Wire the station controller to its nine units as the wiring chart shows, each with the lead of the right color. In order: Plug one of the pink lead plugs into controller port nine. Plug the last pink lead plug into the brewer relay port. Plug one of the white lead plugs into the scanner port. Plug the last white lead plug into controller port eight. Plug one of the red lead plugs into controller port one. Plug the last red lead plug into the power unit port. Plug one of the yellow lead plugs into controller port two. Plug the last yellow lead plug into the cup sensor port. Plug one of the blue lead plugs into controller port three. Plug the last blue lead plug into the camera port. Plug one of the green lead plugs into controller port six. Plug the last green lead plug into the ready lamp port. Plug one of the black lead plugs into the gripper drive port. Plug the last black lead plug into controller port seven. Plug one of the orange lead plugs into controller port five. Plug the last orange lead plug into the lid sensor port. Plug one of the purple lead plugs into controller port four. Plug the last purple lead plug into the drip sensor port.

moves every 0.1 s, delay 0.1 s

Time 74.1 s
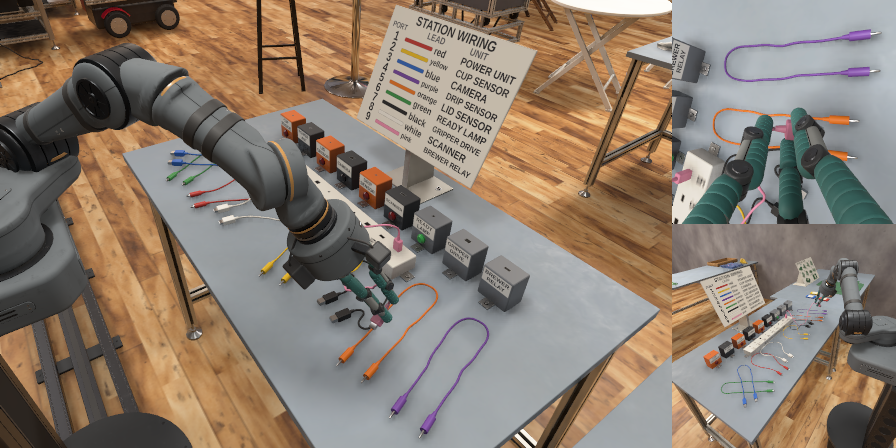C539 R523641378554583514507512401022e434567392

R544487534522496484500e516532489
R541491533522498483500
R540496532521499482500
R539499529521500482500
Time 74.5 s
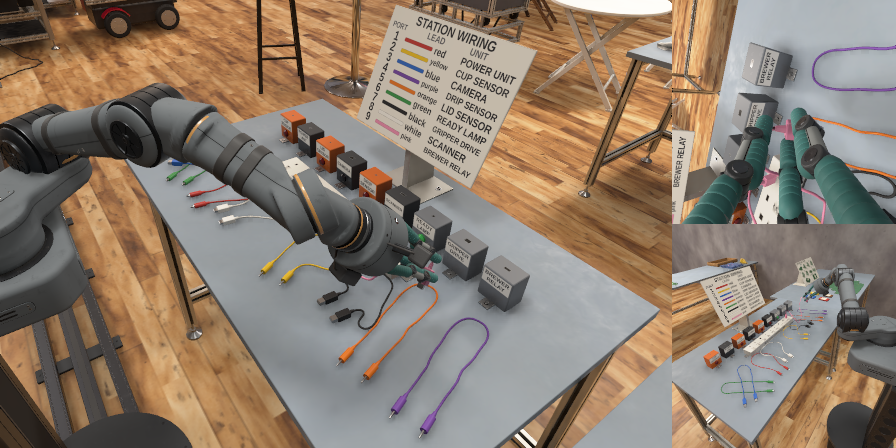C539 R541637392569560541519540410022e441582389

R540501528521501482500
R542503526520502482500
R546505524518502484500
R549508519515502486500
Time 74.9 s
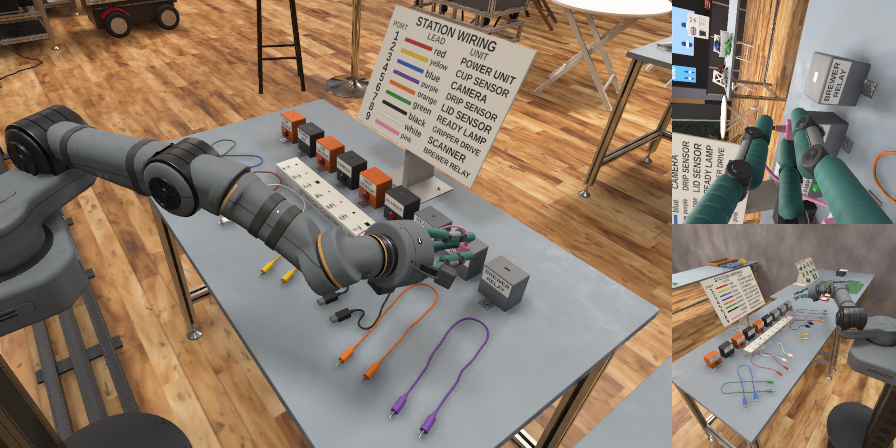C539 R557637402579532553529557423022e448598388

R545512509509502491500
R536514500
R522514497501501499500
R511514499
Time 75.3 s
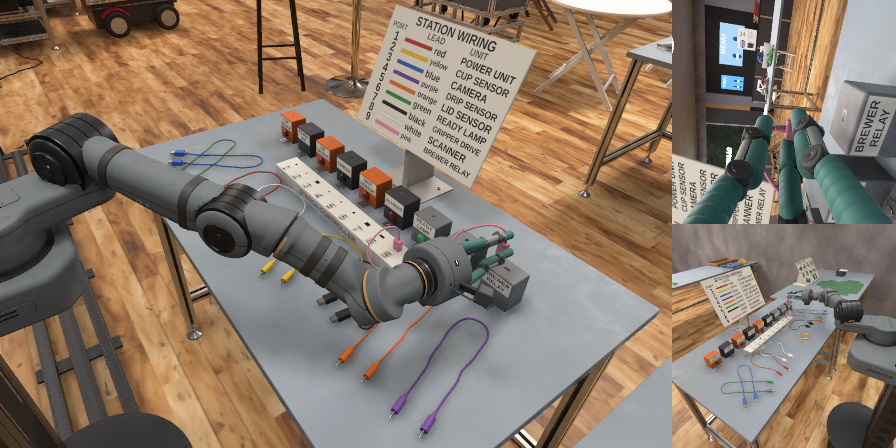C539 R577642407582513555536563431022e464615385

R505510501
hold
hold
hold
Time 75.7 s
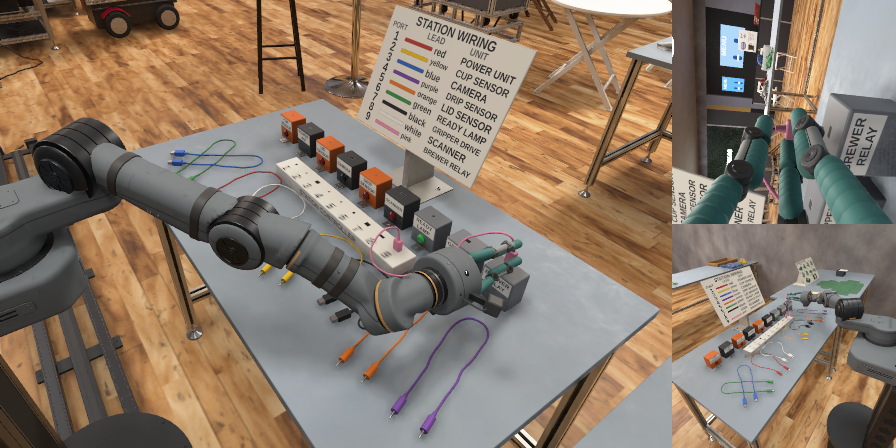C539 R579646406583513555536563431022e465617385

hold
R500502500500500499500
R500503500500500498500
R500504501
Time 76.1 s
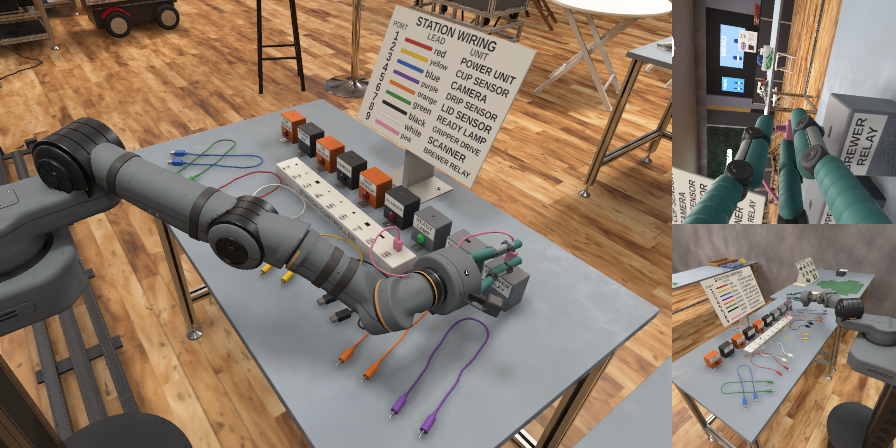C539 R579646406583513555536563431022e465618385

R500505501
R500506499
R500505498e500509498
R500504500e499506500
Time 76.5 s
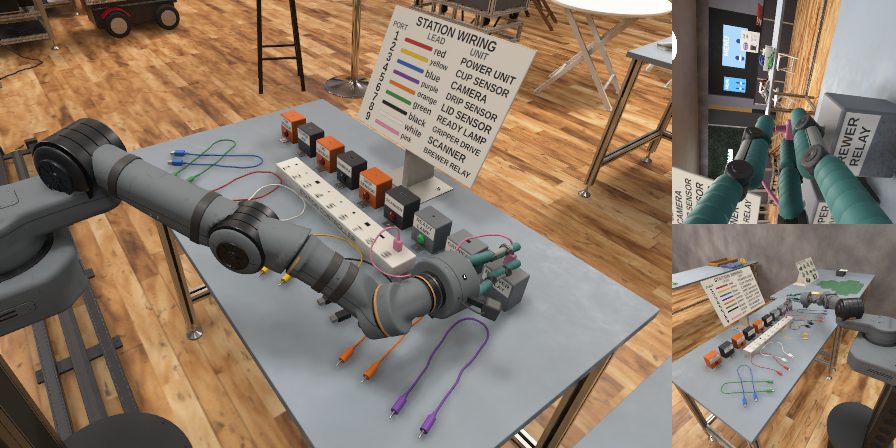C539 R579648406583511555537562431022e465620384

R500504502
R500505502
hold
hold
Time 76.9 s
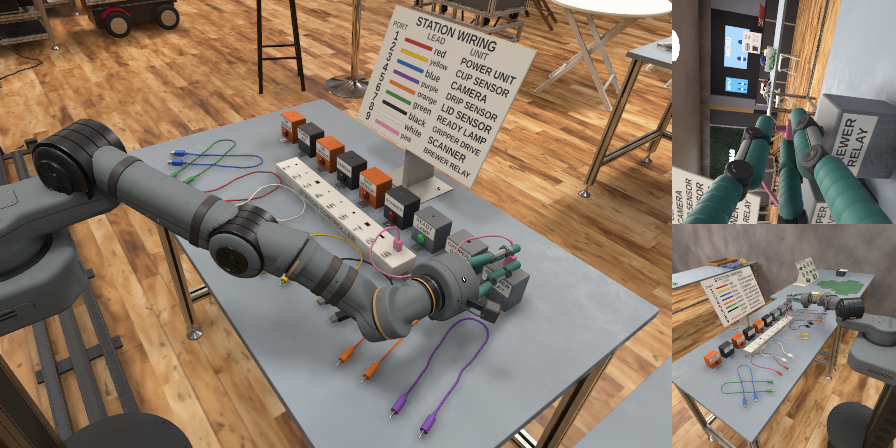C539 R579648406583510555537562431022e465621384

R501501502
R501498502
R500497502
R500499501
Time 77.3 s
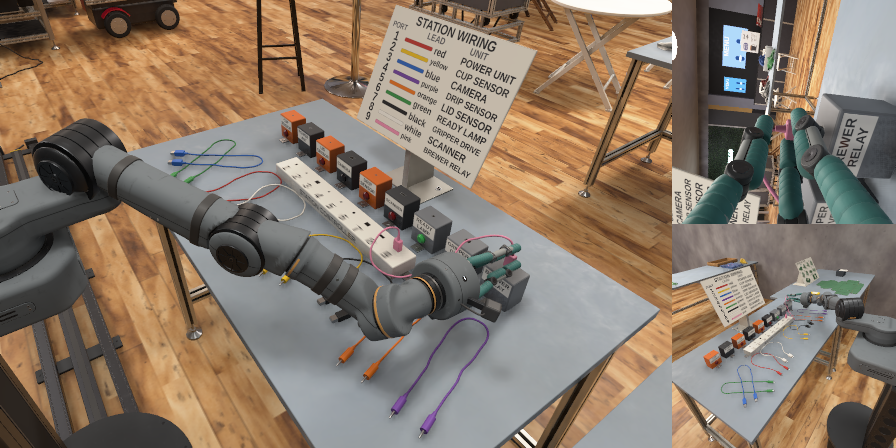C539 R579648406583511555537562431022e465620385

R500501500
R500503500
R500503501
R500503501
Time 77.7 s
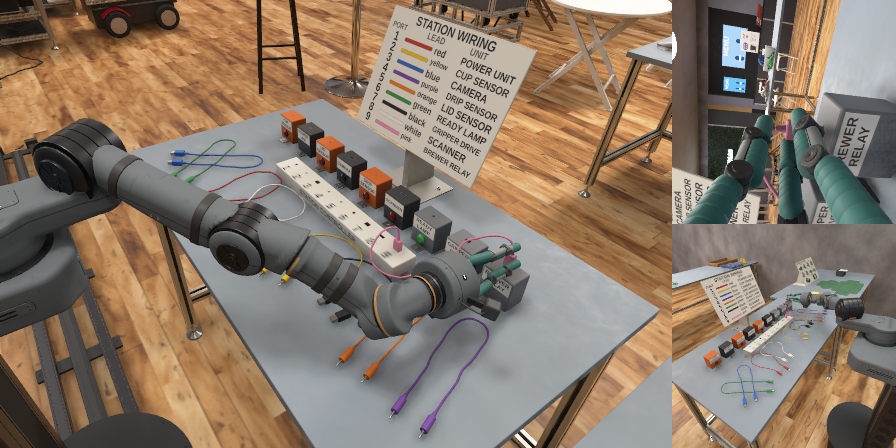C539 R579648407583511555537562431022e465621385

R500503500
hold
R500504500
hold
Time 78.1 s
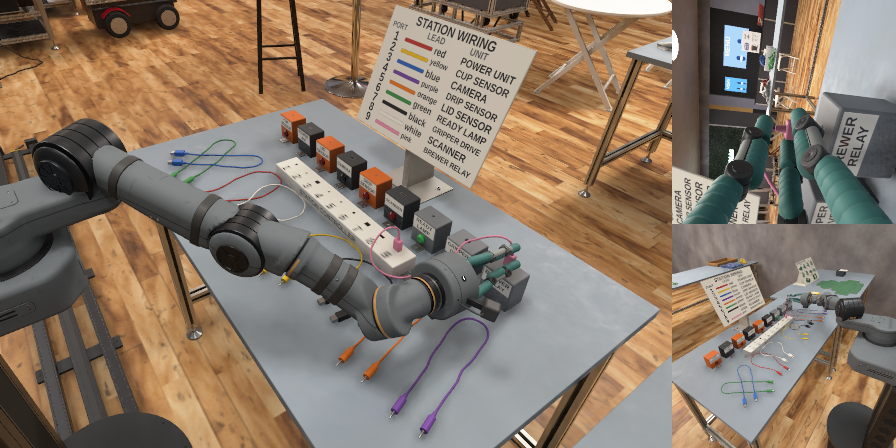C539 R579648407583511555537562431022e465621385

hold
R501508501
R501511501499500502500
R501514501499499503500
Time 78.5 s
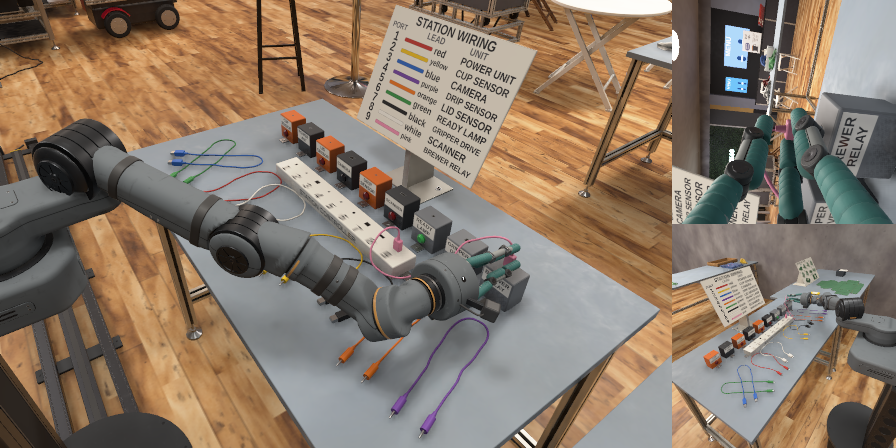C539 R579649406583510555538562431022e465622384

R501517501499498504500
R500518501499499502500
R500517502498501501500
R500514502496502502500
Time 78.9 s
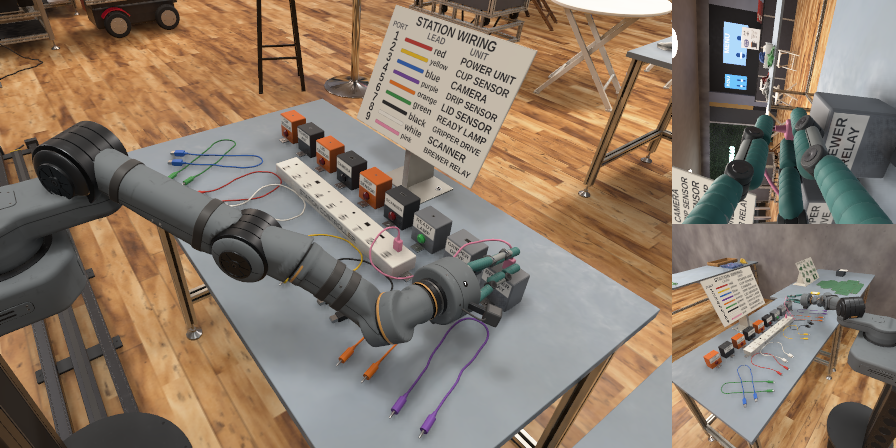C539 R579650406582509556539562432022e466624384

R500513502496502504500
R500507502498501503500
R500501501500499502500
R500500501
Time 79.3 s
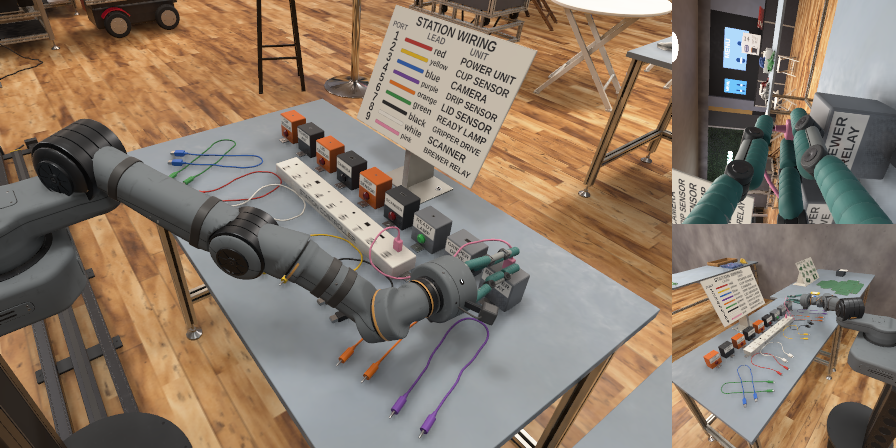C539 R579650407584511554537562430022e465622385

hold
R500500501500500500500
hold
hold
